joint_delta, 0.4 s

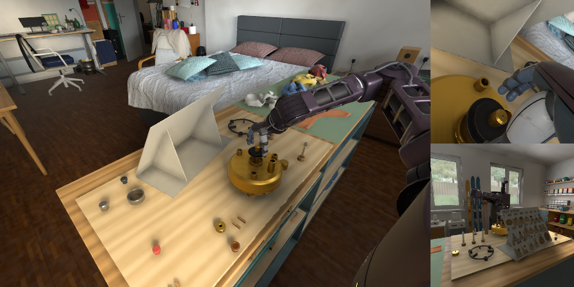R joints 115 63 -119 127 57 -75 90, 471 -239 161, 1 0 -100, 94 -34 1, 63, tips 13 2 105, 20 78 105, 5 78 105, -8 34 55, -18 32 49. Torso joints 682. Base. Camera 179 257 573, 57 -58 -58, -72 -70 -1

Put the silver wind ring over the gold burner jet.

R508500505498512495492506t500497500i500503500m500503500r500500501l500500501 B500500500
